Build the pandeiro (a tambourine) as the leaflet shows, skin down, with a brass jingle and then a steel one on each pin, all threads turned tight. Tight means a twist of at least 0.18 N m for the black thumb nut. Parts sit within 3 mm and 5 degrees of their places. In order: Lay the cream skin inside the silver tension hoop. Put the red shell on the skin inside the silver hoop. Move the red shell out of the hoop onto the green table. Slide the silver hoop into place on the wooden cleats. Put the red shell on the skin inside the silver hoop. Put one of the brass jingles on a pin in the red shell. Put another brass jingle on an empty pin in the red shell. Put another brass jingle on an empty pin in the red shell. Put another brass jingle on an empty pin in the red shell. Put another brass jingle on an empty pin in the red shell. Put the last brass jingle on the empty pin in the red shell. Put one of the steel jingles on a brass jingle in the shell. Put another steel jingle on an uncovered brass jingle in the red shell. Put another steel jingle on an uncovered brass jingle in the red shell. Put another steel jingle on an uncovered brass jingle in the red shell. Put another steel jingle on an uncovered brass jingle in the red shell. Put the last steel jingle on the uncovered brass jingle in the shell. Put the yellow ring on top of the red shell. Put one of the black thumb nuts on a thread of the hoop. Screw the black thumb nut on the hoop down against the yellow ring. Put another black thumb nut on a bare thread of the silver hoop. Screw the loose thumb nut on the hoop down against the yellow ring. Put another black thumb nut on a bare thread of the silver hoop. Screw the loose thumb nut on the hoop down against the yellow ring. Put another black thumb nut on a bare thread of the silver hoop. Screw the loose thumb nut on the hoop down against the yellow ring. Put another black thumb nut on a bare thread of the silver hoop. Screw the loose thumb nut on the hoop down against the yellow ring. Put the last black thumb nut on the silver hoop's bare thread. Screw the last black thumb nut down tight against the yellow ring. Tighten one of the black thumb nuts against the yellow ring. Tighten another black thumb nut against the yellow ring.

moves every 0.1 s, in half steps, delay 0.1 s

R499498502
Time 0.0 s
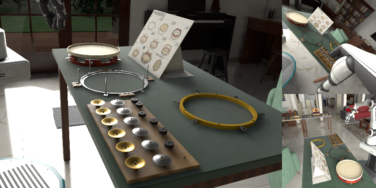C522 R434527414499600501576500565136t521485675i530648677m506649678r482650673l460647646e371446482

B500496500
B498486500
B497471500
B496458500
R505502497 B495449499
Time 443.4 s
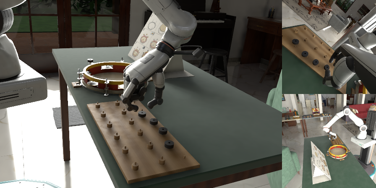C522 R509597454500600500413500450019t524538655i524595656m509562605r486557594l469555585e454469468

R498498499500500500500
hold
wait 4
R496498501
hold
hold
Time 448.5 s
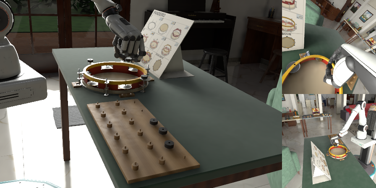C522 R492580534500600498592500461008t524545654i525585656m509564589r486560580l469559572e409447484

R481496595504430501500
R481496601504430499500
R481498601504436499500
R482502597504444501500
R485510583504458501500
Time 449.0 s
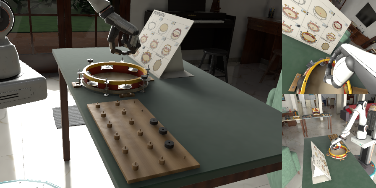C522 R487580562500600498597500525008t524545654i525585656m509564589r486560580l469559572e409448488

R491520564504474499500
R494526538504488499500
R498526518
R503514505504502501500
hold
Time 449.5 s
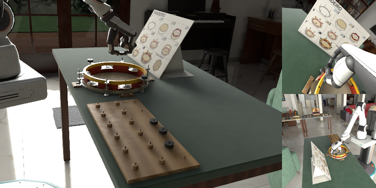C522 R484587575500600498591501542008t524545654i525585656m509564589r486560580l469559572e413452495

hold
R501498496
hold
R504500495
R506504494
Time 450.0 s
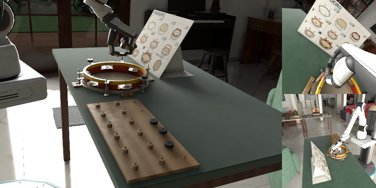C522 R485587574500600499591500541008t524545654i525585656m509564589r486560580l469559572e413452494

R506506494
R501506496
R499508497
R498508499t502508498r500501499
R501498498
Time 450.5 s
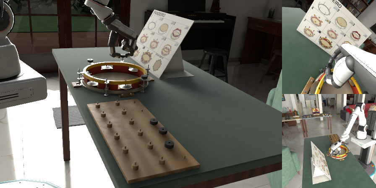C522 R486589574500600499591500541008t524545653i525585656m509564589r486560580l469559572e414452495

hold
R499500497
hold
hold
hold
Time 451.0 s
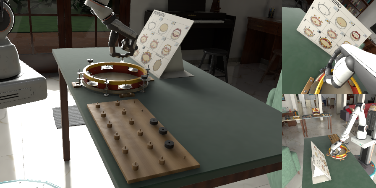C522 R486588574500600499591500541008t524545654i525585656m509564589r486561579l469559572e414452495

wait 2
R499502497
hold
R499500497
R499498497
R501498498
R499496497
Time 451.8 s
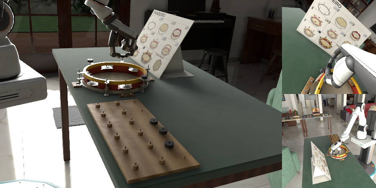C522 R486588574500600499591500541008t524545654i525585656m509564589r486561579l469559572e414452495

R497496497
R497500497
R499502497
R499502497
R501504498
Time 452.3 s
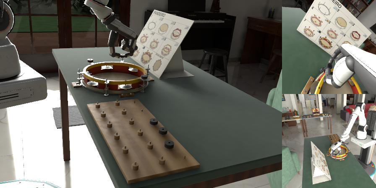C522 R485588574500600499591500541008t524545654i525585656m509564589r486561579l469559572e414452495

hold
hold
R497498501
R500498500
R501500498
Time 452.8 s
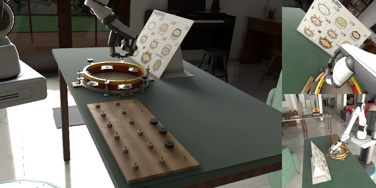C522 R485588574500600499591500541008t524545654i525585656m509564589r486561579l469559572e414452495

R501502496
hold
R499502497
R499502497
R501504498
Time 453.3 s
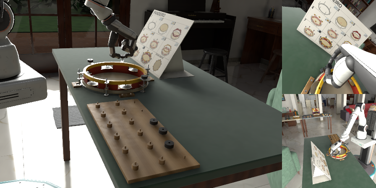C522 R485589574500600499591500541008t524545655i525585656m509564589r486561579l469559572e414452495

R501502498
R501502498
R499502497
R499502497
R499502497
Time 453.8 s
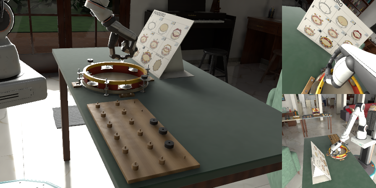C522 R485590574500600499591500541008t525545655i525585656m509564589r486561579l469559572e415453496

R501504498
hold
R501502496499500497500
R499502496
R499504497
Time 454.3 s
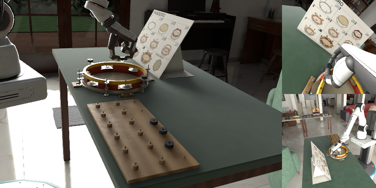C522 R485592574501600499591500541008t525545655i525585656m509564589r486561579l469559572e415453497

hold
R499504497498500499500
hold
hold
hold
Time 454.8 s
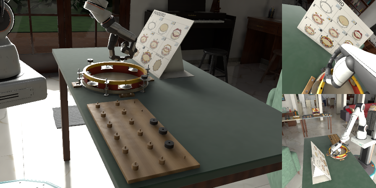C522 R485592574501600498591500541008t525545654i525585655m509564589r486561579l469559572e415453497

hold
hold
R501502496
hold
hold
R501498498
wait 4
R501500498504508501500
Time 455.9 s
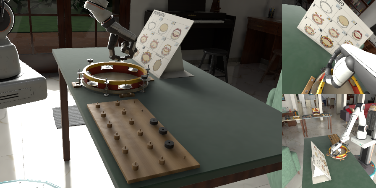C522 R485592574501600498591500541008t525545654i525585656m509564589r486561579l469559572e415453497

R499500497506524502500
R499500497504554501500
R501500498500582500500
R498500499498594499500
R496500499499596502500
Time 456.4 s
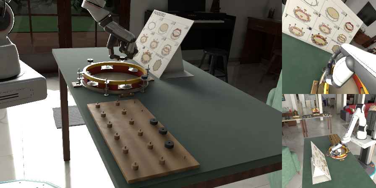C522 R485591574501600500600499495008t524544655i525585656m509564589r486561579l469559572e414458506

R496500499499600502500
R496500499497602501500
R497500501497602501500
R497500501499602502500
R497500501499602502500
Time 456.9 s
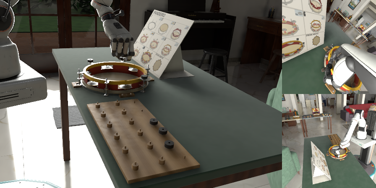C522 R485591574501600500552499415008t524545655i525585656m509564589r486561579l469559572e422474523

R499500502499602502500
R499500502501604503500
R499500502501602503500
R501500503501602503500
R501500503501600503500
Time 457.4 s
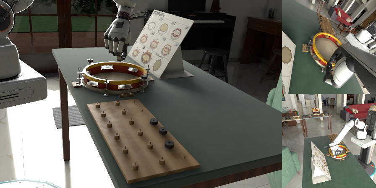C522 R484592575502600498458499409008t524546654i525586656m509564589r486561579l469559572e438494528

R501500503503600503500
R502500501504598501500
R502498501504570501500
R502498501503528503500
hold
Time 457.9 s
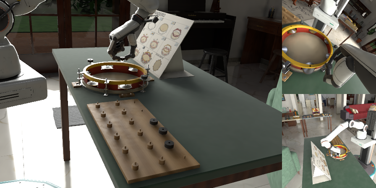C522 R484592575500600498406499466008t525546654i525586656m509564589r486561579l469559572e446495521

hold
R499498497500500500500
hold
hold
hold
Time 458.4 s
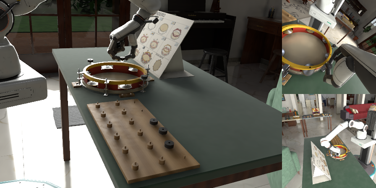C522 R484592575499600498406499466008t525546654i525586656m509564589r486561579l469559572e446495521

hold
R501500498502494501500t501504499i501496499
R501500498503488499500t500500499i500499500
R501500498503476499500t500499500i500501500
R499500497500460500500t500498500i500501500
R499500497498434499500t500498500i500502499
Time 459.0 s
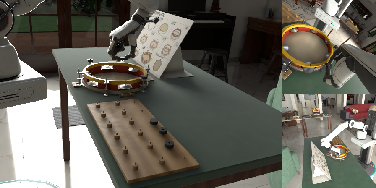C522 R484592575499600500414499449010t525544654i525588656m509564589r486561579l469559572e445496523

R497500497498412499500t500497500i500502499
R497500497498402499500t500497500i500502499
R497498495499402497500t500499500
R500496494499402497500i500501501m500499505r500499502l500499502
R500496494499400497500m500498510r500497509l501497508
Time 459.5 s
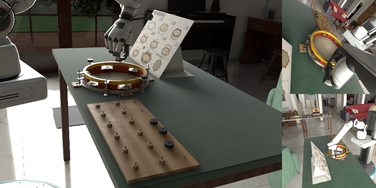C522 R484592575500600500485500401014t525541654i525591656m509563590r486561579l469559572e432488527

R499496496499402497500i500501501m500497511r500499507l500498506
R499496496499402497500m500500509r500499504l501497505
R501496496499402497500m500500506r500500503l501498504
R501496496499400497500m500501504l501498504
R501496496499400497500r500500503
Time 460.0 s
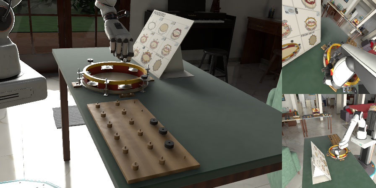C522 R485592574500600499571500430014t525541654i525592657m509561604r486558589l470555581e419468518

R501496496501402498500r500500503l501500502
R501496496503402499500l501501502
R501496498503402499500r500500503
R501498498503404499500r500499502l500501501
R499498496503410499500t499500500
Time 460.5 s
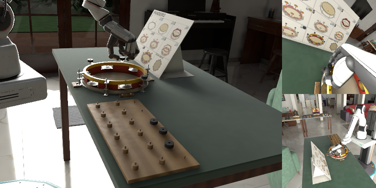C522 R485592574500600499599500516014t525541655i525592657m509562605r486558593l470555584e415455501

R497496495502442501500
R497496495502480501500
Rm500500501r500500501
hold
hold
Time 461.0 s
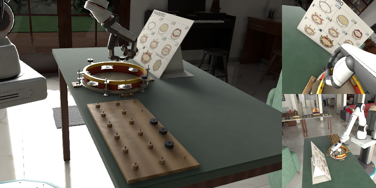C522 R485592574500600500591500541014t524541655i525592657m509562605r486557594l470556584e415453497

hold
R501498498
hold
R501498498
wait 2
Rt500502500i500498500
Rt500505500i500495500
hold
Rt500499500i500495500
R501498498i500495500
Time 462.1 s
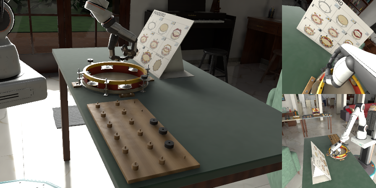C522 R485592574500600500591500541009t524544655i525588657m509562605r486557594l470556584e415453497

Rt500500499i500499499
Rt501504499i501497498m500500498r500500498l500500499
Rt501508497i501494496m500499495r500500496l501500496
R499498497500504500500t501509497i501492496
R499498497500536500500t500509497i501491497m500500495r499500496l501501496
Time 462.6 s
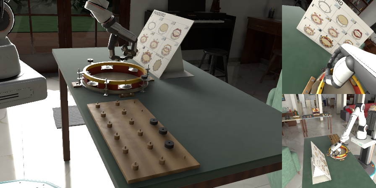C522 R485592574500600500592500540008t525544654i525585656m509561602r486557591l470556582e415453497

R498496499500574500500m500500495r499500496l501501496
R498496499501594498500t501509497r500500496
R498498499500598500500m500500496r500501496l500501497
R496498499498600499500m500500496r500501496l500501497
R496498501497604501500
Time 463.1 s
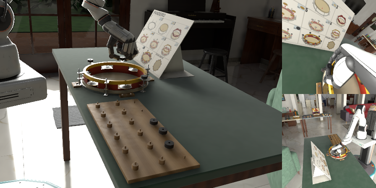C522 R485592574501600501595500467007t523544655i525584656m509561595r486558585l470557577e416461511

R497498501497604501500m500500496r500501496l500501497
R497498501499604502500
R497498501499606502500i501493496m500501497l500501498
R499498502499606502500m500502498r499502498
R501498503499604502500
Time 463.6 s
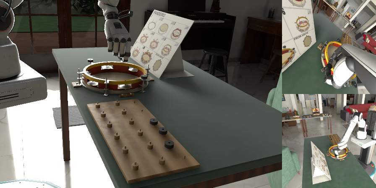C522 R484592574502600499523499403007t523545654i525584657m509562590r486559581l469559573e427482526

R501498503501604503500
R502498501503604503500
R504498501503604503500
R504498501501602503500
R504498499502598501500
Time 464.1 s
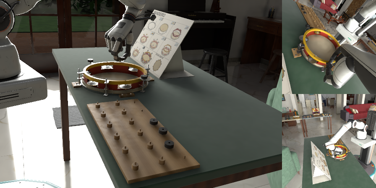C522 R484592575501600498430499428007t523545654i525585656m509563589r486560580l469559573e442497526

R504496499504578501500
R503496497504538501500
R503496497504510501500
hold
hold
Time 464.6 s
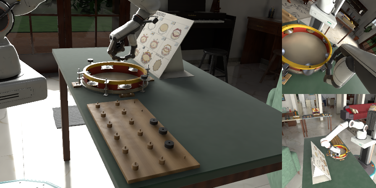C522 R484592575500600498406499466007t523545654i525585656m509563589r486560580l469559573e446495521

R501498496502494501500t502504498i501495498
R501498496502488501500t500501500i500499500
R501498496500476500500t500499500i500501500
R501498496501460498500t500498500i500501500
R499498496501434498500i500501499
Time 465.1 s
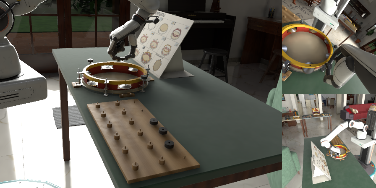C522 R484592575499600499412499453010t523544654i525587657m509563589r486560580l469559573e445496523

R497498495500414500500t500497500i500502500
R497500497498404499500i500502499
R497498495497402497500i500502499
R497496495497402497500i500502500m500500502r500499501l500499501
R499496496498402499500m500499508r500500505l500499502
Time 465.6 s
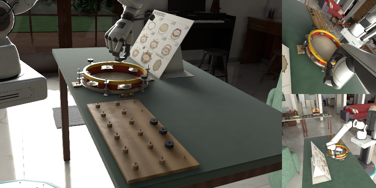C522 R484592575500600500476500403014t523541654i525590656m509563589r486560580l469559573e432488527

R499498496498402499500m500497510r501499505l500497508
R499496496499400497500t501501500m499498510r501498510l500499505
R499496496499400497500m499500508r500498507l501499503
R501496496501402498500r499499507l502498504
R501496496501404498500
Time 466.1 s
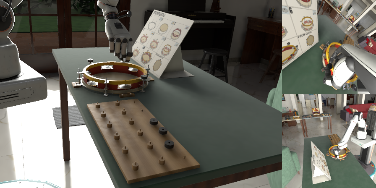C522 R485592574499600499565500424013t524542654i525591657m509561603r486557590l469557579e419468518

R501496496501402498500m500501502
R501498496503402499500m500500501r500500501l500500502
R501498496503404499500l500501502
R499496497503406499500
R499498497502410501500
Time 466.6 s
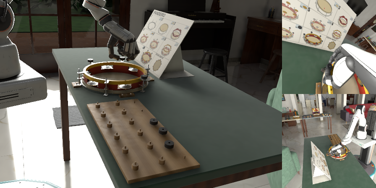C522 R485592574500600498600500507014t525541655i525592657m509562605r486557594l470555584e414455501

R499498496504442501500
R497496495504480501500
R499496497
Rm500500501
hold
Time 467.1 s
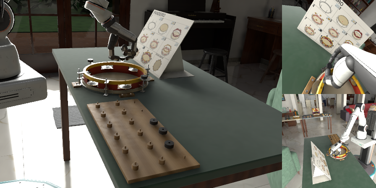C522 R485592574500600499591500541014t524542654i525592657m509561605r486557594l470555584e415453497

hold
Rt500505500i500495500
hold
Ri500495500
Rt500498500i501495500
Rt500499499i500498499
Rt501503498i501496497m500500497r500500498l500500498
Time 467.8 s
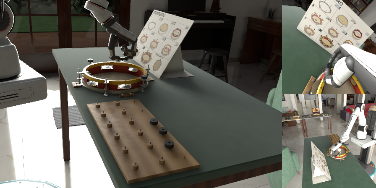C522 R485592574500600500591500541009t524543655i525586657m509561605r486557594l470555584e415453497

Rt501508497i501494496m500499495r500500496l501501496
Rt501509497i501492496r500500496
R498496499500518500500t501509497i501492497m500500495r500500496l501501496
R498496499500556500500m500500495r500500496l501501497
R498496499501586498500r500501496l501501497
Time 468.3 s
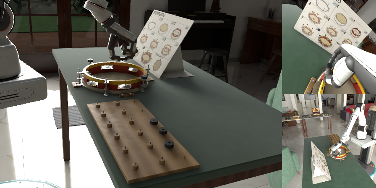C522 R485592574500600500597500523007t524545654i525585656m509561598r486557588l470557579e415454500

R498496499501598498500m500500496r500501496l500501497
R498496499498600499500m500500496r500501496l500501497
R496498499497602501500
R496498501499604502500m500501496r500501496l500501497
R497498501499604502500
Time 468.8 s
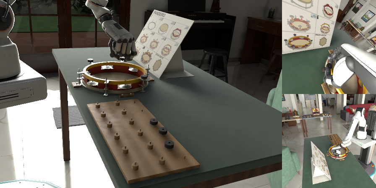C522 R484592574501600501574500433007t524545654i525585656m509561592r486558583l470558575e418467517

R497498501497604501500
R499498502499606502500m500502498r499502498l500501499
R499498502501606503500
R500498500501604503500
R502498501501604503500
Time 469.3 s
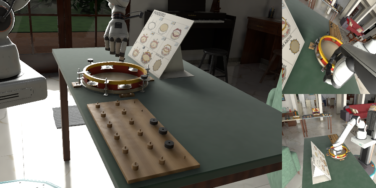C522 R484592575502600499484499401008t524545654i525585656m509564589r486560580l469560572e432488528

R502498501501606503500
R502496501501606503500
R504496499503600503500
R504496499504592501500
R503496499504558501500
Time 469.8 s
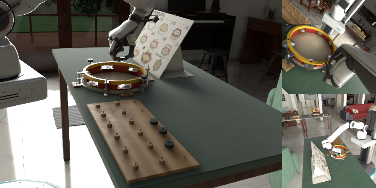C522 R484592575501600497410499457008t524545654i525585656m509564589r485560580l469560572e445496523

R501496496504522501500
hold
R501496498
hold
Rt501507498i501493497
R501496496502496501500t500502499i500497499
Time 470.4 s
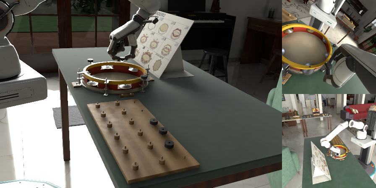C522 R484592575500600499406499466008t524545654i525586656m509564589r485560580l469560572e446495521

R501496496502490501500t500499500i500501500
R499498497500478500500t500499500
R499498497500462500500t500498500i500501500
R497498497500438500500t500497499i500502499
R497500495498414499500t500496499i500503499
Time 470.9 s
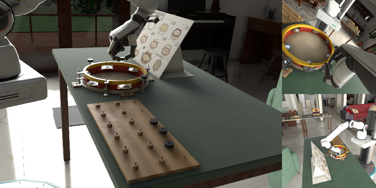C522 R484592575500600500417500445011t524544654i525588657m509564589r485560580l469560572e443496524

R497500497498402499500t500498500
R497500495498402499500
R497498495499404497500i499501500m500499507r500497504l500500503
R497498495499402497500m500497510r501497509l500497507
R499496496497400497500i500501500m500497511r501497509l501495506
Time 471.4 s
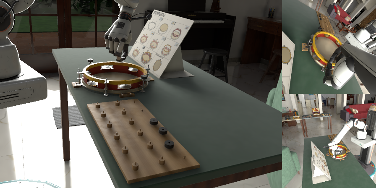C522 R484592575499600500493500400015t524541654i525591656m509563593r486559582l469560574e430484527

R499496496499402497500m500500509r501499504l501497506
R499496496499402497500m500501506r500500503l500501504
R499498496501402498500m500500503r499500503l500501504
R499498496501402498500m500500502
R501496496501404498500r500500503l501499502
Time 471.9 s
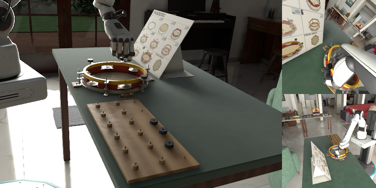C522 R485592574500600499577500436014t524541654i525592656m509561604r486557591l469557583e417465515

R501496498501402498500m500501501
R501498496503400499500l501499501
R499498496503406499500r500500501
R499498497502410501500
R497498497502438501500
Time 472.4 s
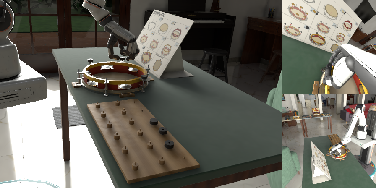C522 R485592574500600498597500523015t524541654i525592656m509562605r486557593l470555585e415454499

R497498495504478501500
hold
hold
Rt500502500i500499500
Rt500505500i500495500
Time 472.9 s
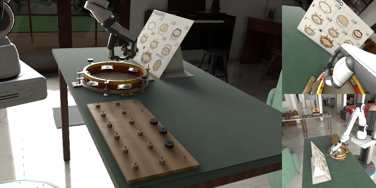C522 R485592574500600500591500541014t524541654i525592656m509562605r486557594l470555585e415453497

hold
Ri500495500
Rt500497500i500495500
Rt500498500i500499500
Rt501502499i501497498m500500498r500501498l500500498
Rt501507497i501494496m500499495r500500496l501500496
